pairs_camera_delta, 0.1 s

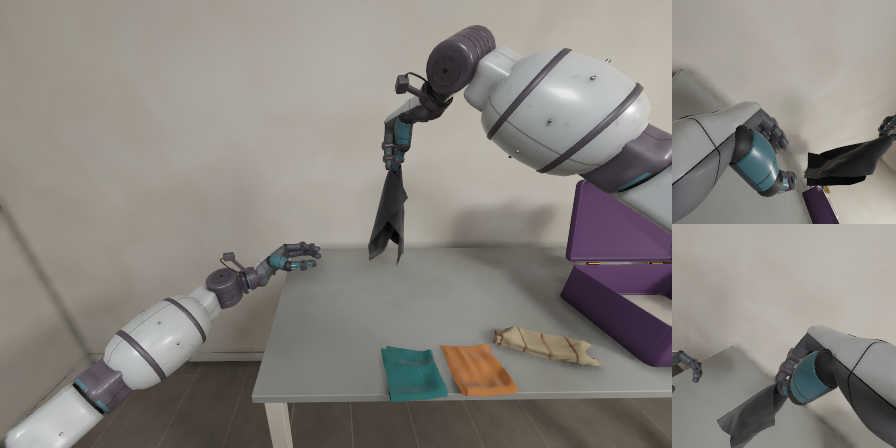R 148 -153 619, -5 83 56, -24 -56 80, 0, tips 21 54 151, 30 66 154, 6 64 153. L -71 99 726, 99 -3 -13, -11 41 -90, 44, tips 21 -26 153, 30 -90 155, 6 -90 155. Base. Head 0 24. Camera 1392, 0 -91 -41

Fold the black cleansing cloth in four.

R: position x=+0 y=+0 z=+0 thumb thumb_x=+4 thumb_y=+19 thumb_z=-8 index index_x=-1 index_y=-14 index_z=-6 middle middle_x=+0 middle_y=-7 middle_z=-3 | L: position x=+4 y=+3 z=-4 rotation rx=+1.0 ry=-1.6 rz=-1.3 grip=-1 thumb thumb_x=-1 thumb_y=+0 thumb_z=+1 index index_x=+0 index_y=+0 index_z=+0 middle middle_x=+0 middle_y=+0 middle_z=+0 | base forward=+0 left=+0 turn_left=+0.0
